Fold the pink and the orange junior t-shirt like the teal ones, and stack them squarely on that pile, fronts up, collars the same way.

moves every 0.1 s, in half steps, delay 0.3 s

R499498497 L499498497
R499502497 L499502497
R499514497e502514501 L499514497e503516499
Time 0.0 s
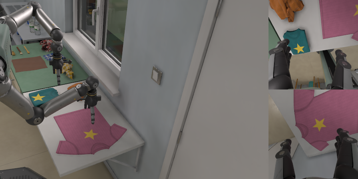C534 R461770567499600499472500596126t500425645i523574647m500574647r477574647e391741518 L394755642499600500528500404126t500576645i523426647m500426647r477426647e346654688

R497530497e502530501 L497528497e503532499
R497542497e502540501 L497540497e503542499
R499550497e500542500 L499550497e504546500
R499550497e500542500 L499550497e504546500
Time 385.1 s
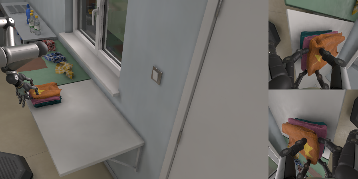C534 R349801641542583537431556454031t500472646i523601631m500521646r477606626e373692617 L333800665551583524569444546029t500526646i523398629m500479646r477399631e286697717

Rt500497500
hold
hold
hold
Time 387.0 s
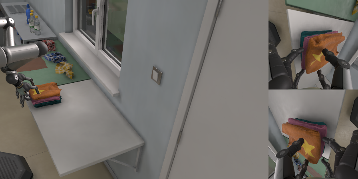C534 R349800641542583537431556454052t500464645i523603629m500534647r477601630e373692617 L333800665551583524569444546052t500536645i523397629m500466646r477397629e286697718

R503456499491500512500 L502454501493500512500e494512498
R504452500491500512500 L504452501493500514500e519480501
R503450499491500514500 L504452501493500514500e533452504
R503450497493500514500 L499452502493498512500e534432506
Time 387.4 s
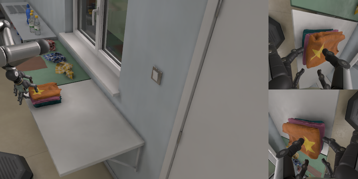C534 R347794640536587533427549452052t500464645i523603629m500534647r477601630e377687615 L331794663545587520573451549052t500536645i523397629m500466646r477397629e278705718

R505452493493500512500 L497452503493498512500e525422507
R506452489491500512500 L496450505493500512500e510422508
R507454488491500512500 L496452505493502512500e497434509
R509456486494500511500 L495454507493500512500e490440509
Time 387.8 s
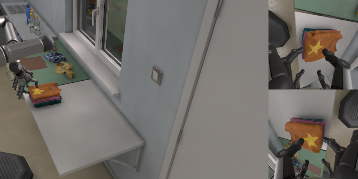C534 R348785640529592528423540449052t500464645i523603629m500534647r477601630e385677608 L331785664538591515576460551052t500536645i523397629m500466646r477397629e283696719

R513456483494500511500 L495456509494500511500e487438506
R513454483494500511500 L495456509494500511500e479442505
R511458483492500510500 L495456509492500510500
R509460486493500508500 L497458508495500509500
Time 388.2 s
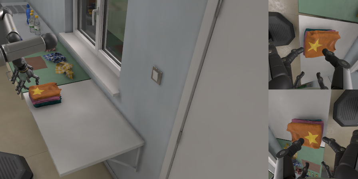C534 R349774637520595523420529447052t500464645i523603629m500534647r477601630e392669599 L330774666528595510579471553052t500536645i523397629m500466646r477397629e283681721

R507470488495500507500 L495470507495500509500
R505476491498500506500 L498476506495500507500
R505482493498500506500 L499482504
R502490494 L498490499499500502500
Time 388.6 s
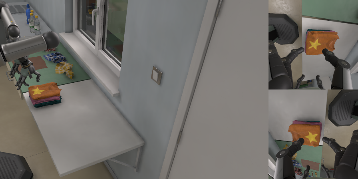C534 R352765634513598518419521446052t500464645i523603629m500534647r477601630e398662590 L329765668522598505581479554052t500536645i523397629m500466646r477397629e279671722

hold
hold
hold
hold
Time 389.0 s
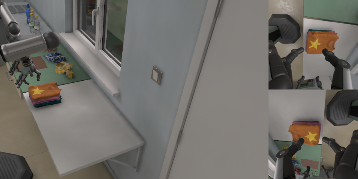C534 R353762633510598517418517445052t500464645i523603629m500534647r477601630e400660586 L329762669519598503582483555052t500536645i523397629m500466646r477397629e276668722

hold
hold
hold
hold
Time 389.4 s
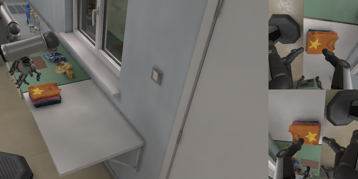C534 R352762633510598516418517446052t500464645i523603629m500534647r477601630e400660586 L329763669519598503582482555052t500536645i523397629m500466646r477397629e276668722

hold
hold
hold
hold
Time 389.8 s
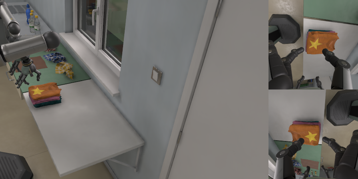C534 R353763633510598516418517446052t500464645i523603629m500534647r477601630e400660586 L329763669519598503582482555052t500536645i523397629m500466646r477397629e276668722

done
